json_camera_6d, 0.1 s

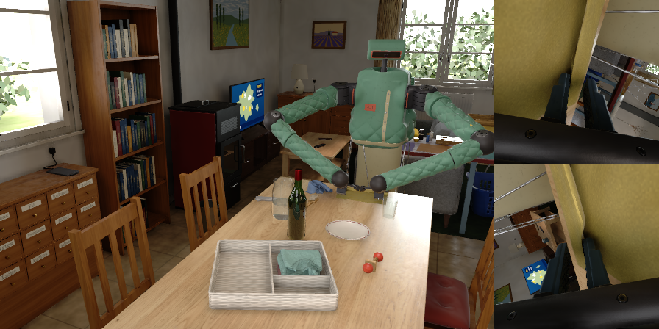R 534 123 2250, 33 24 91, -19 97 -18, 18. L 706 144 2182, 33 24 91, 19 -96 18, 18. Base. Camera 811, 0 -95 -30
{"right": {"position": [0.534, 0.123, 2.250], "rotation": [0.924, 0.113, -0.365, -0.189, 0.965, -0.180], "gripper": 0.018}, "left": {"position": [0.706, 0.144, 2.182], "rotation": [-0.926, -0.112, 0.362, 0.188, -0.965, 0.184], "gripper": 0.018}, "base": [0.000, 0.000, 0.000]}

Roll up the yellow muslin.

{"right": {"position": [0.530, 0.123, 2.239], "rotation": [0.924, 0.111, -0.366, -0.202, 0.955, -0.218], "gripper": 0.022}, "left": {"position": [0.701, 0.145, 2.171], "rotation": [-0.926, -0.114, 0.361, 0.202, -0.955, 0.216], "gripper": 0.022}, "base": [0.000, 0.000, 0.000]}
